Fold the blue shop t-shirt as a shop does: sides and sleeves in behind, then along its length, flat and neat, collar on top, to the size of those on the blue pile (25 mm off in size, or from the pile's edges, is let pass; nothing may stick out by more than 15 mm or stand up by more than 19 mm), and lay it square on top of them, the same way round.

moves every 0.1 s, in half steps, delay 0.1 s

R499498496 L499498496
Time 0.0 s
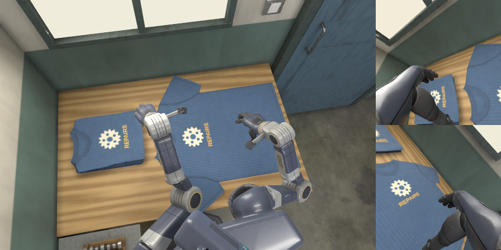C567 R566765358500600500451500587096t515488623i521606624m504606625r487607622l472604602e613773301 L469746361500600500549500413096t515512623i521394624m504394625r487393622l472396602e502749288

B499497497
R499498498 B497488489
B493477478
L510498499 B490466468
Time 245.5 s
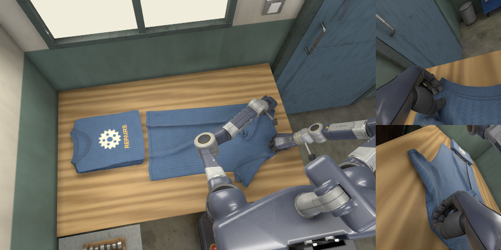C567 R615823357493600500400493500001t515539623i521556625m504555625r488551622l472554610e689713347 L610822410508599507424510436013t515467624i521440625m504439625r487438622l472437609e524770343

R500502500499502498500
hold
hold
hold
Re505512497
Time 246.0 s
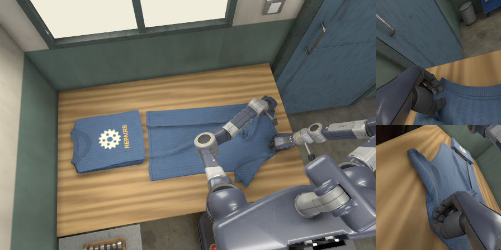C567 R615823357494600500400494501002t515539623i521556625m504555625r488551622l472554610e689712347 L610822410508599507424510436013t515467624i521440625m504439625r487438622l472437609e524770343

Re516518490
Re516520490
Re519524487 Lt501500501
Re521526484
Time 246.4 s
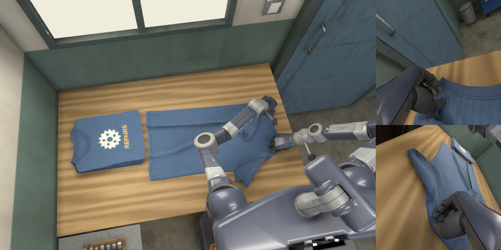C567 R615823357494600500400494501002t515539623i521556625m504555625r488551622l472554610e692715345 L610822410508599507424510436013t515467624i521440625m504439625r487438622l472437609e524770343

Re519528485
R498504499e519530485
Re522534480
Re521538478 Lt501500500
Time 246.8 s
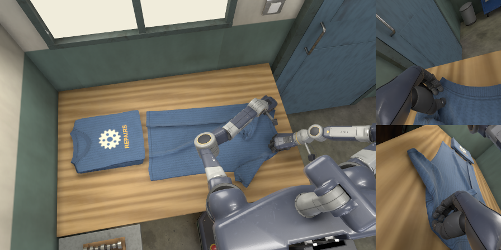C567 R615823357494600500400494501002t515538623i521556625m504555625r488551622l472554610e697722340 L610822410508599507424510436013t515467625i521440625m504439625r487438622l472437609e524770343

Re521542476
Re522548472 Lt501500499
Ri500502501m500502501r500501500e521550470 L499506498t501506499i500494500m500494500r500495500l500494500
R498500499t500493501i500506501m500506501r499507500l500506500 L499502498t501514499i500488500m500489500r500490500l500490500
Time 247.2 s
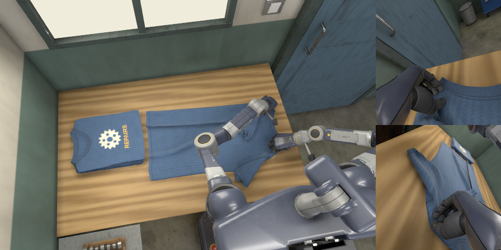C567 R615823357494600500400494501002t515539623i521556625m504555625r488551622l472554610e701728335 L610822410508599507424510436013t515467625i521440625m504439625r487438622l472437609e524770343

R498494501501498502500t500488502i500511501m500511501r500514500l500512500e509518485 L499496496t500516499m500490500r500490500l500490500
R498486499501498504500t500487501i500513500m500513500r500516500l500514500e510516481 L497486497t500515500
R497478497501500504500t500490501i500509500l500509500 L495474497t500510500l500497500
R498472499502500506500t500495500r500506500l500507500 L495464495501502498500t500501501
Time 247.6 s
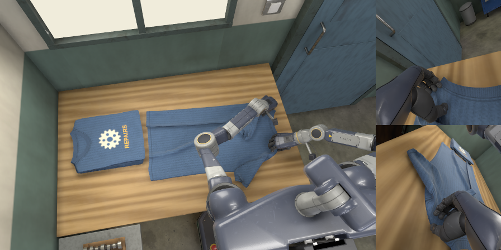C567 R615822357493600500400493500021t515529625i521565625m504565625r487564622l472564610e704733330 L610822410508599506424510436038t515481623i521428625m504428625r487428622l472426609e524769343

R498468501500500506500t500498500 L493460496t500495501
R497466503500500506500 L491456496500500500500
R497466503502500506500 L486456493500498500500
R499468502502500506500 L479456491498496501500t500498500
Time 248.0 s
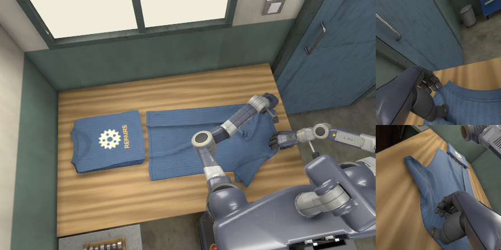C567 R615814358488599500401488500030t515524624i521569625m504569625r487570622l472571610e706731325 L608812409508599507424511436037t515480624i521428625m504428625r487427622l472425609e520767344

R499468504501502504500 L468452488499494502500e470480504
R497468505498504501500 L454448483499492502500e458480498
R495468505500506500500 L439448479498492501500e448486491
R493466506500506500500 L426448476498492501500
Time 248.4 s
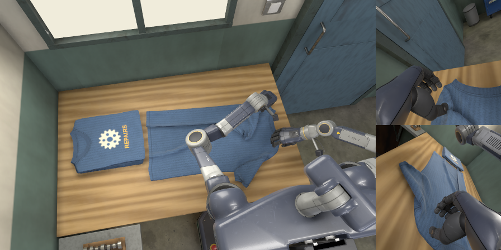C567 R615808359486599501401486502030t515524624i521569625m504569625r487570622l472571610e707729324 L602803407507600506426510433036t516479624i521428625m504428625r487427622l472425609e514764344

R494468508500506500500 L416452472497492503500
R494470510500504500500 L410456470497492503500
R494472510500504500500 L407462468497492503500e433494466
R496476507500504500500 L407470466497492503500e434494461
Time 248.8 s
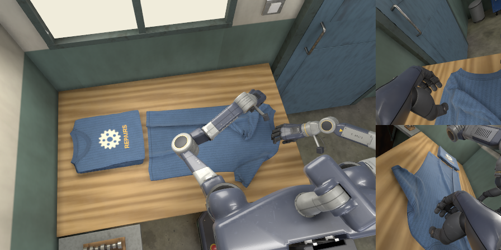C567 R614800361486599501401486506030t515524624i521569625m504569625r487570622l472571610e706723324 L582791401506600506431508428036t516479624i521428625m504428625r487427622l472425609e496762336

R495482503500504500500 L410476465497492503500e439498456
R497486503 L415484468498492501500e446504452
R498492501 L419492467498490501500
L421496467496488501500
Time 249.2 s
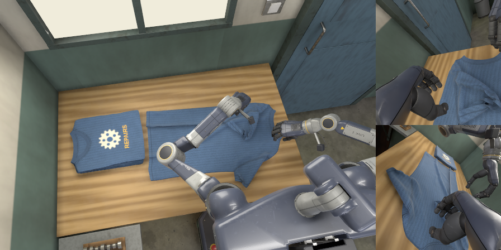C567 R613797362486599501401486508030t515524624i521569625m504569625r487570622l472571610e706721324 L565787395504600505436507424036t516479624i521428625m504428625r487427622l472425609e486762328

L423496466498488501500
L423496466499490502500e463506444
L423496464499490502500e464504439
L422496462498488501500e469508436
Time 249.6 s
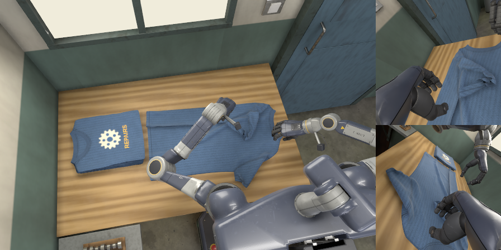C567 R613797363486599501401486508030t515524624i521569625m504569625r487570622l472571610e706721324 L547786387503600504443505418036t516479624i521428625m504428625r487427622l472425609e477765315

L422498460498488501500e475510434
L423496460498488501500e477508434
L423496460498488501500e482510432
L423498458498488501500e486508431
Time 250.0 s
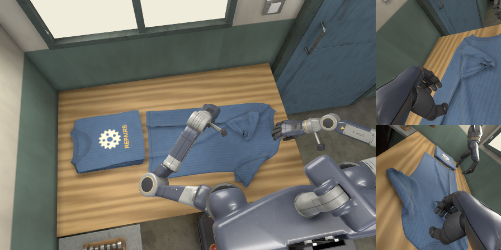C567 R613797363486599501401486508030t515524624i521569625m504569625r487570622l472571610e706721324 L528785378503600504451504413036t516479624i521428625m504428625r487427622l472425609e470768296

L422498456498490501500e490506430
L422498456498488501500e495506431
L422496456499488502500e497502433
L422496454499488502500
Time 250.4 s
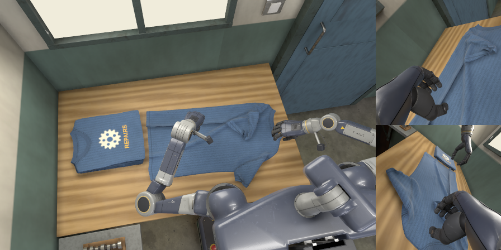C567 R613797363486599501401486508030t515524624i521569625m504569625r487570622l472571610e706721324 L511785368502600503460503409036t516479624i521428625m504428625r487427622l472425609e468770280

L421498452498488501500
L423498450498488501500
L423498450498490501500
L425498451498490501500e511498446
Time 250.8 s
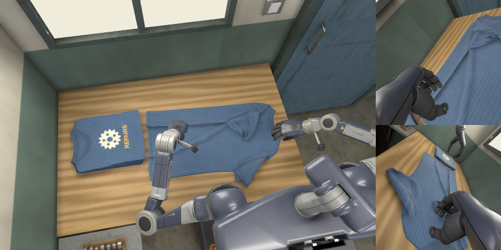C567 R613797363486599501401486508030t515524624i521569625m504569625r487570622l472571610e706721324 L494784358501600502468502405036t516479624i521428625m504428625r487427622l472425609e471772265

L430500454498490501500e510496452
L435500457498490501500e510498460
L440498462498490501500e510498466
L447498464499492502500e510502477
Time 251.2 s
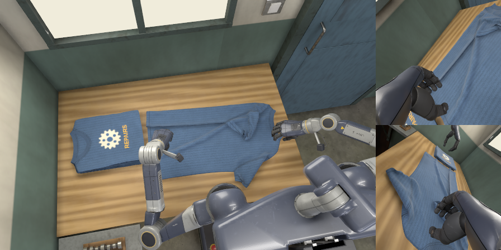C567 R613797363486599501401486508030t515524624i521569625m504569625r487570622l472571610e706721324 L480785349501600501474502403036t516479624i521428625m504428625r487427622l472425609e473772257

L455498468499494502500e513514488
L462500473500494500500e516522500
L467500477500494500500e514522505
L476500479e510518508
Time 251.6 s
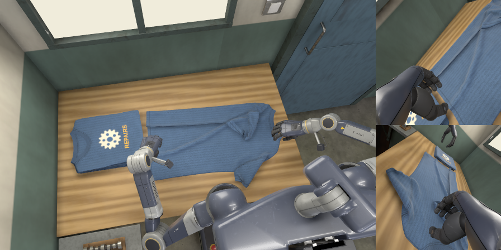C567 R613797363486599501401486508030t515524624i521569625m504569625r487570622l472571610e706721324 L469785342501600501480501402036t516479624i521428625m504428625r487427622l472425609e477776254

L483498484498498501500e505510505
L489498490
L493498496
hold
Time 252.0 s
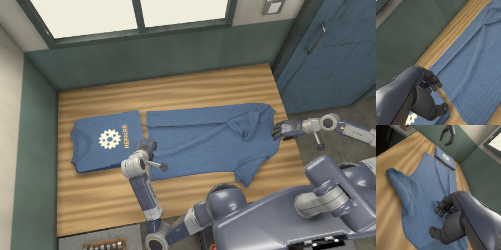C567 R613797363486599501401486508030t515524624i521569625m504569625r487570622l472571610e706721324 L465784339501600500482501402036t516479624i521428625m504428625r487427622l472425609e478777255

hold
L501500498
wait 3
R496498501501500502500
R485492504502502508500
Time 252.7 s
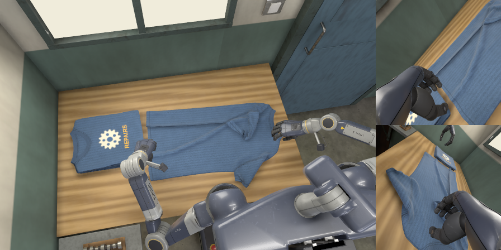C567 R612797363486599501401486508030t515524624i521569625m504569625r487570622l472571610e706721324 L465785339501600500482500402036t516479624i521428625m504428625r487427622l472425609e478777255

R469482508505504513500e496510509
R454472514507506521500e495508514
R439462520509508529500e493508520
R431454528510514532500e490518525
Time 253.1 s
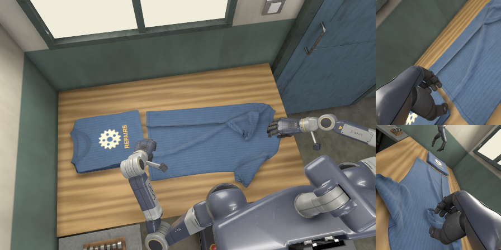C567 R604792366474596506404473511030t515524624i521569625m504569625r487570622l472571610e705723326 L465784339501600500482500402036t516479624i521428625m504428625r487427622l472425609e478777255

R429448535511518536500e489524528
R432444540510524537500e489528528
R439446545507530535500e489532528
R449452548504536532500
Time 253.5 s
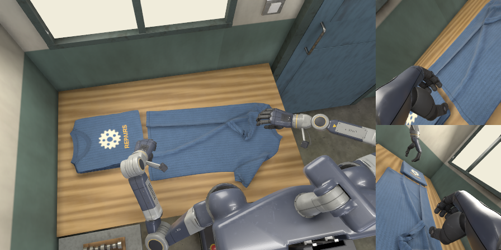C567 R588780374452586518417449522030t515524624i521569625m504569625r487570622l472571610e703726332 L465785339501600500482500402036t516479624i521428625m504428625r487427622l472425609e478777255

R461466549500540525500e480534536
R473484546494542516500e480538534
R487506538487544505500e476540533
R499528527482542494500e474534534
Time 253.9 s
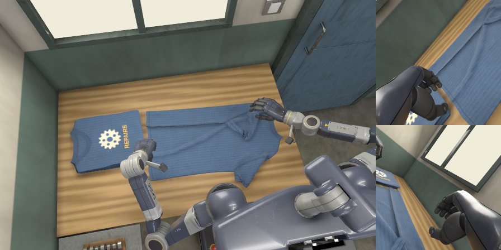C567 R579775387449579533438439550030t515524624i521569625m504569625r487570622l472571610e697735341 L465785339501600500482500402036t516479624i521428625m504428625r487427622l472425609e478777255

R505544511478536487500e471532532
R511558493474530480500e471530530
R517564477470524473500e472526528
R522566463469518469500e471526524
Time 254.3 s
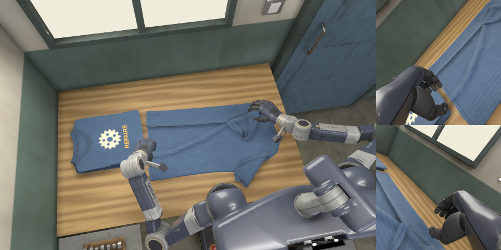C567 R582786387465590528445456572030t515524624i521569625m504569625r487570622l472571610e693740346 L465785339501600500482500402036t516479624i521428625m504428625r487427622l472425609e478777255

R523562453471512468500e473522522
R522554449474506470500e474520519
R520544451476500473500e479514516
R518532458481498476500e483508515
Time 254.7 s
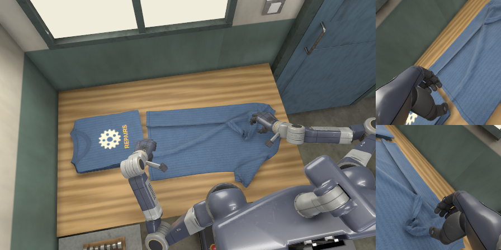C567 R587799376489599509445486582030t515524624i521569625m504569625r487570622l472571610e687746350 L465785339501600500482500402036t516479624i521428625m504428625r487427622l472425609e478777255

R516522465485498483500e488504509
R511512479491500490500e493502506
R506504490497500495500e495502503
hold
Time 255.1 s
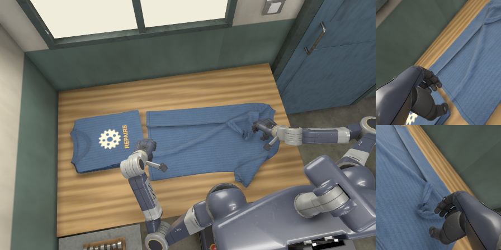C567 R590804370500600500443500582030t515524624i521569625m504569625r487570622l472571610e685747352 L465785339501600500482500402036t516479624i521428625m504428625r487427622l472425609e478777255

hold
hold
R500500500t500503500i500498500m500498500r500497500l500497500 L501498502
Rt500505500i500495500m500496500r500495500l500496500 L500500508500498500500
R499502498500502500500 L500502515
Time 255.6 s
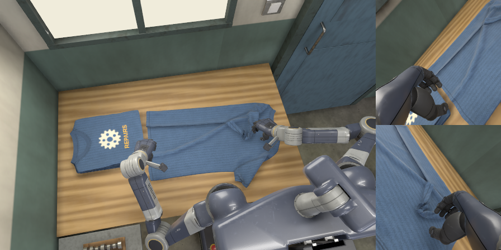C567 R590804370500600500443500582029t515524624i521569625m504569625r487569622l472571610e684748352 L465785339501600500482500402036t516479624i521428625m504428625r487427622l472425609e478777255

R498504499500504500500t500504499i500498499m500499500 L500502523
R496506499500504500500t501514496i500494498m500497499 L498504532501498502500
R496508499500504500500t500504499i500498500m500499500 L497508538501496502500
R493510498501506502500t501509497i500494499m500497499 L497512544500496500500
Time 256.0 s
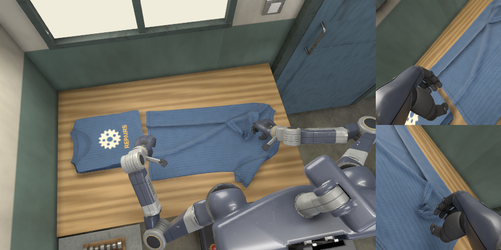C567 R589805370500600500445500584013t516535622i521562624m504565624r487565622l472567610e683749353 L464786346500600500484500401036t516479624i521428625m504428625r487427622l472425609e476776260

R493510498501508502500t501513496i500492498m500496499 L496514549500496500500
R494510500500508500500t499493502i500503501m500500501 L497518550502496499500
R494510500500506500500 L496520549502496501500e489496530
R493510498500506500500 L498520548501496502500
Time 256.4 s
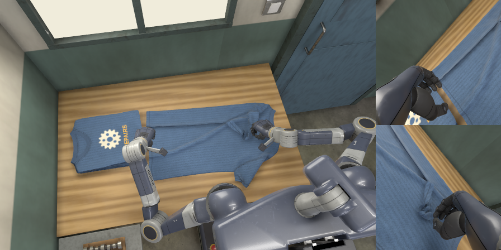C567 R588807370500600500449500586002t516543621i521557623m504562624r487565622l472567610e680752354 L463789355501600500486500401036t516479624i521428625m504428625r487427622l472425609e474776266

R493508498500506500500 L496520547500496500500
R494508500500508500500 L497522544502496499500
R494510500502508499500 L496524542502496501500
R493510498502506499500 L496524542501496502500
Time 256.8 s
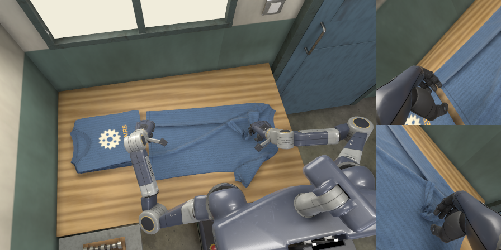C567 R586809370500600500454500589019t515530624i521564625m504564625r487565622l472567610e676756356 L461795367501600500490500401036t516479624i521428625m504428625r487427622l472425609e472776274

R493510498500506500500 L496524542500496500500
R494512500500508500500 L498528540502496499500
R494510500500508500500 L497532538501496502500
R493510498500506500500 L499534537501496502500
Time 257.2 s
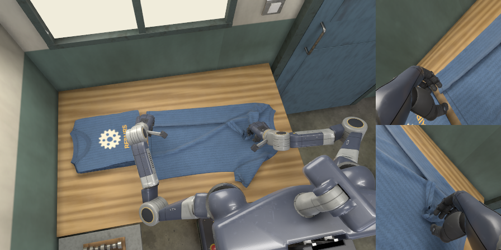C567 R584812370500600500459500591019t515530624i521564625m504564625r487565622l472567610e674758356 L460800376501600500492500400036t516479624i521428625m504428625r487427622l472425609e472776279

R493510498500506500500e487506505 L499536535e502500524
R494510500500506500500e487504505 L498536532502498499500
R496508499501506502500 L497530528502496499500
R497506497 L501526520
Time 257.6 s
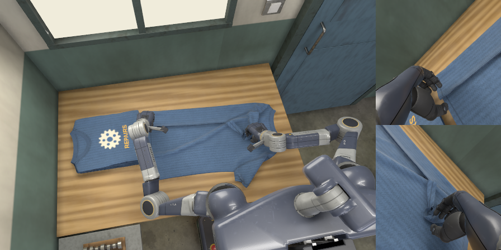C567 R582814370500600500463500593019t515530624i521564625m504564625r487565622l472567610e670760357 L459809384501600500494500400036t515479624i521428625m504428625r487427622l472425609e473776285

R498504499500504500500 L502520514501498502500
L500512508
R500500500 L500506506
hold
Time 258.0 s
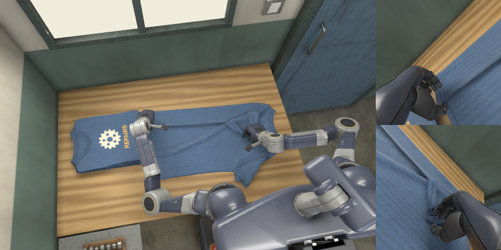C567 R581815370500600500466500594019t515530624i521564625m504564625r487565622l472567610e669761358 L459814388501600500496500400036t516479624i521428625m504428625r487427622l472425609e474777288

L502498499
L501498498
hold
R501500498
R503502497 L501502498
R505504497 L501504498
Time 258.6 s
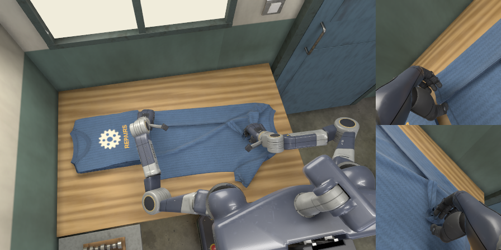C567 R581815370500600500466500594019t515530624i521564625m504564625r487565622l472567610e669761358 L459814388500600500496500400036t516479624i521428625m504428625r487427622l472425609e474777288

R507506496 L501510498
R509510496 L503514495
R507514496 L503516495
R503514497 L503514495
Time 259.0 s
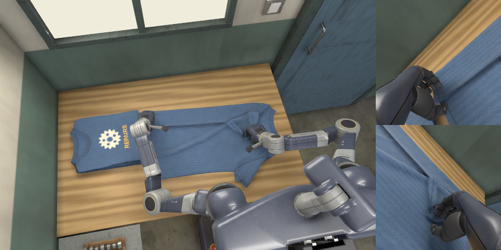C567 R583817370500600500466500594019t515530624i521564625m504564625r487565622l472567610e670762357 L459817388500600500496500400036t516479624i521428625m504428625r487427622l472425609e475778288

R500514500 L501514496
R500514500 L501514498
R501512498 L501512498
R503508497 L503508497
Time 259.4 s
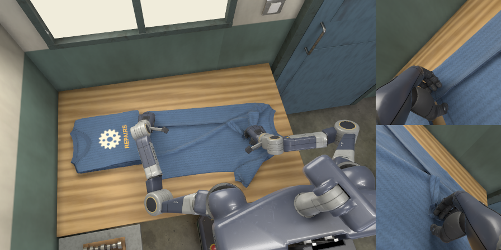C567 R583821370500600500466500594019t515530624i521564625m504564625r487565622l472567610e670764356 L459821387500600500496500400036t516479624i521428625m504428625r487427622l472425609e476780287

R502504499
hold
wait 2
Rt500505500i500495500m500495500r500494500l500494500 Lt499495500i500505500m500505500r500506500l500505500
hold
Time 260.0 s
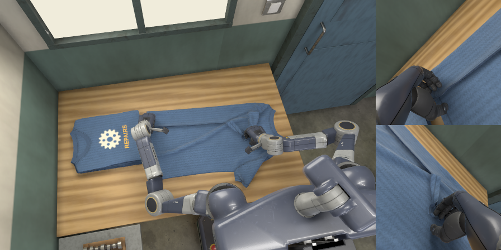C567 R583822370500600500466500594019t515530624i521564625m504564625r487565622l472567610e670764355 L459821387500600500496500400036t516479624i521428625m504428625r487427622l472425609e476780287

Ri500494500m500495500r500494500l501493500 Lt500495500i500505500m500505500r500506500l500505500
Rt500504500i500494500m500494500r500494500l501493500 Lt500496500i500505500m500505500r500506500l500505500
Rt500504500i500494500m500495500r500494500l500494500 Lt500496500i500505500m500505500r500506500l500505500
Rt500504500i500494500m500494500r500494500l500494499 Lt500496500i500505500m500505500r500506500l500505500
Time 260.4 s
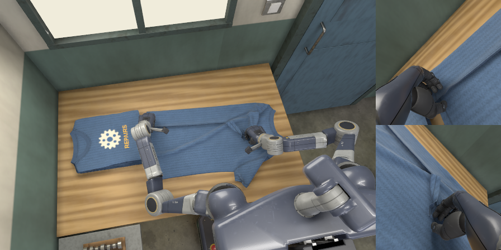C567 R583822370500600500466500594008t515535624i521558626m504558626r487558622l473559610e670764355 L459821387500600500496500400024t515473624i521434625m504434625r487435622l472431609e476780287

Rt500504500i500494499m500494499r500494499l500494499 Lt500496500i500506500m500505500r500506500l500506500
Rt500504500i500493499m500494500r500494499l500494500 Lt500496500i500506500m500505500r500506500l500506500
Rt500504500i500494499m500495500r500495500 Lt500496500i500506500m500505500r500506500l500506500
Rt500505500m500496500 Lt500495500i500506500m500505500r500506500l501506500
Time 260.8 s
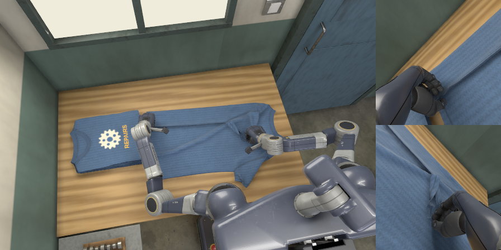C567 R583822370500600500466500594000t515539624i521551625m504550625r487550621l472551609e670764355 L459821387500600500496500400013t515468624i521441626m504440625r487443622l472439609e476780287

Rt500506500 Lt500495500i500506500m500505500r500506500l501506500
Rt501508499 Lt500495500i500506500m500505500r500506499l500506500
Rt501509497i499496498m500497499 Lt500495500i500507499m500505500r500505499l500506500
Rt503523490i498488495m501494497 Lt500495500m500506500l500505500
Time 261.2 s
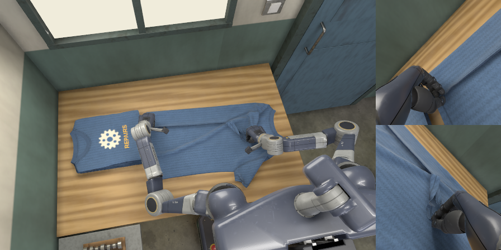C567 R583822370500600500466500594000t514540626i521549625m504548626r487547622l472549610e670764355 L459821387500600500496500400001t515463625i521447626m504446626r487450622l472446610e476780287

Rt505535481i497481490m501490494 Lt500494500m500506500
Rt507539478i498479489m502489494 Lt500492499i500503499
Rm500489493 Lt501490498i500503499m500503499
Lt502477491i499510496m501508496
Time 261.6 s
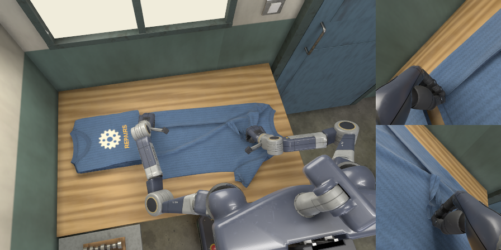C567 R583822370500600500466500594000t515543624i522549625m507548626r487547622l472549610e670764355 L459821387500600500496500400000t515461626i521452625m504451627r487453621l472451610e476780287

Rt506534480 Lt505464482i497517491m501512493
Lt506460477i497520489m502513492
hold
Lt506463479
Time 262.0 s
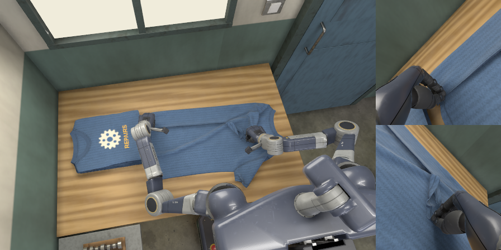C567 R583822370500600500466500594000t513546623i522549625m503547625r487547622l472549610e670764355 L459821387500600500496500400000t514457624i522452625m507449628r487453621l472451610e476780287

Lt508469482
Lt508470482
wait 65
R501496498 L501496498
R503492497 L501494496
